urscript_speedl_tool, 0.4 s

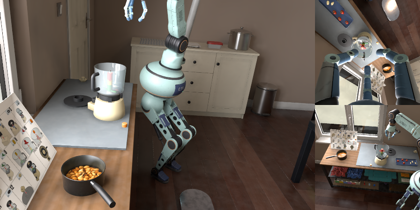R -106 164 1478, -4 100 -2, 39 0 -92, 50, tips 0 -33 147, 29 16 147, -29 16 147. Base. Camera 694, 3 39 92, 100 -9 0

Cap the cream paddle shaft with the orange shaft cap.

speedl(in_tool([0.090, 0.117, 0.175, -0.02, 0.01, -0.01]), a=5)
rq_move(165)
set_thumb([0.000, 0.000, 0.000])
set_index([0.000, 0.000, 0.000])
set_middle([0.000, 0.000, 0.000])
set_base([0.000, 0.000, 0.000])
